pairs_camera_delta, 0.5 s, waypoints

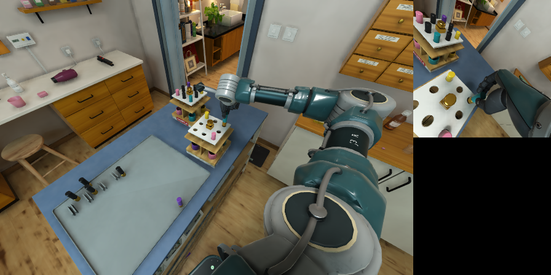R 83 -106 702, -2 64 77, 32 -72 61, 12, tips 15 34 124, 23 59 125, 6 62 125, -10 43 56, -22 41 51. Base. Head -39 48. Camera 713, 2 -65 -76

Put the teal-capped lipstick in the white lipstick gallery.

position x=-2 y=+9 z=+10 rotation rx=+1.3 ry=+0.8 rz=-0.7 grip=-12 thumb thumb_x=-1 thumb_y=+11 thumb_z=-3 index index_x=+0 index_y=-2 index_z=-1 middle middle_x=+0 middle_y=-9 middle_z=-4 ring ring_x=+0 ring_y=+0 ring_z=+0 little little_x=+0 little_y=+0 little_z=+0 | base forward=+0 left=+0 turn_left=+0.0
